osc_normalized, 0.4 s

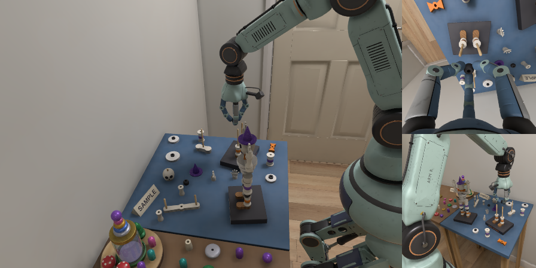R 430 -102 976, 1 0 -100, 72 69 1, 16, tips 0 -17 146, 14 8 146, -14 8 146. Base. Camera 303 760 1549, 23 -78 -59, -97 -23 -8

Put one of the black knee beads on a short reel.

[-0.118, -0.056, 0.005, 0.001, 0.003, 0.051, 0.98, 0.000, 0.000, 0.000, 0.000, 0.000, 0.000, 0.000, 0.000, 0.000, 0.000, 0.000, 0.000]
